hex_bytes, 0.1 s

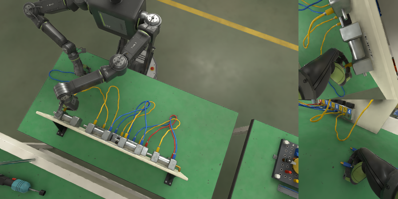R -412 1264 485, 43 90 -4, -8 0 -100, 6, tips 18 32 106, 18 61 108, 7 43 74, -10 40 66, -22 39 59. L -476 1066 212, -73 68 -2, -68 -72 16, 0, tips 16 -36 105, 18 -58 108, 7 -45 62, -10 -43 56, -22 -42 51. Base. Camera 2110, 0 97 24, 100 0 0

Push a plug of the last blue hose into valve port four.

800800800800800800F928048177FC7FE7EC80180080080080080080080080080081880780A7FC80A7FBFEE800800800800800800800800800800800800800800800800800800
